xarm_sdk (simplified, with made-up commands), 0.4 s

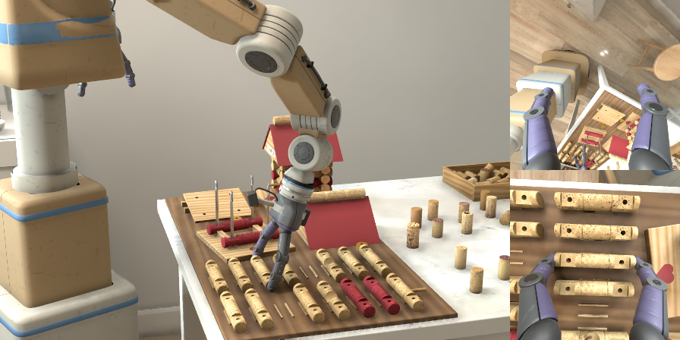R 270 -353 26, -35 15 -93, 40 92 0, 113, tips 0 -65 147, 0 65 148. L 299 301 270, 0 0 -100, 98 17 0, 126, tips 0 75 146, 0 -74 147. Base. Camera -611 -1517 658, 57 77 -29, 80 -60 -1
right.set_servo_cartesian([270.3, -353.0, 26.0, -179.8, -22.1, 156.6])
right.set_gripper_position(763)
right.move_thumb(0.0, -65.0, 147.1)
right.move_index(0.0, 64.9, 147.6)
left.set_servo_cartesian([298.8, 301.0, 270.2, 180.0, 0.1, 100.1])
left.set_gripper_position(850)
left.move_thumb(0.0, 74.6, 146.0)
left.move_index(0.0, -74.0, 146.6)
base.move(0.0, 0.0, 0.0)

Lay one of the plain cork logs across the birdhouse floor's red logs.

right.set_servo_cartesian([270.7, -352.8, 67.1, -179.8, -22.1, 156.6])
right.set_gripper_position(662)
right.move_thumb(0.0, -27.5, 147.1)
right.move_index(0.0, 8.4, 143.6)
left.set_servo_cartesian([299.0, 301.0, 270.2, 180.0, 0.0, 100.1])
base.move(0.2, 0.1, 0.0)
